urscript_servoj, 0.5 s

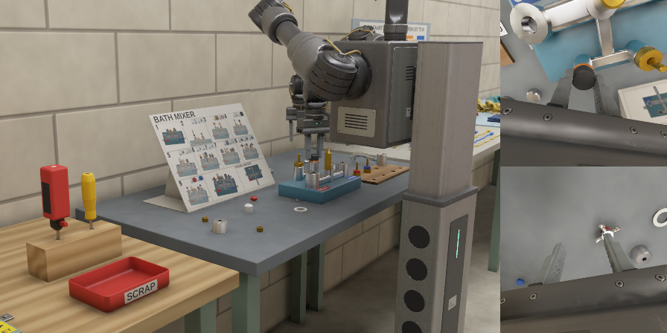R joints 105 26 -123 82 -66 17 17, 599 -273 923, 0 -1 -100, -78 -63 0, 56. L joints 118 -15 -120 116 -46 10 -165, 348 -37 929, 0 1 -100, 38 92 0, 30. Torso joints 727. Base. Camera -792 1430 1304, 68 -70 -22, -71 -70 1
servoj([1.8375, 0.4509, -2.1486, 1.4343, -1.1490, 0.2928, 0.3006]) # right
rq_move(125) # right
servoj([2.0654, -0.2613, -2.0887, 2.0285, -0.7994, 0.1799, -2.8767]) # left
rq_move(185) # left
set_torso([0.727])
set_base([0.000, 0.000, 0.0000])

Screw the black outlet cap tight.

servoj([2.0642, -0.2602, -2.0865, 2.0274, -0.8022, 0.1808, -2.8613]) # left
rq_move(160) # left
set_base([0.000, 0.000, 0.0002])
